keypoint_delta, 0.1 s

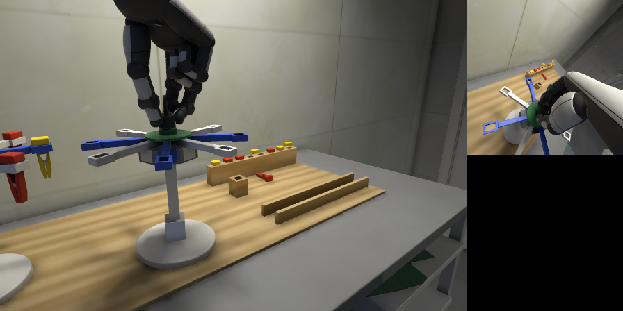R -115 68 485, -4 100 0, 51 2 86, 18, tips 21 46 176, 34 85 178, 8 87 177, -14 61 79, -31 59 72. Base. Camera 329, 0 29 96, 100 2 0

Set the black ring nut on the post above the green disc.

R497500500505501519503500483t502514496i498492497m500492496r500500500l501500500 B500500500
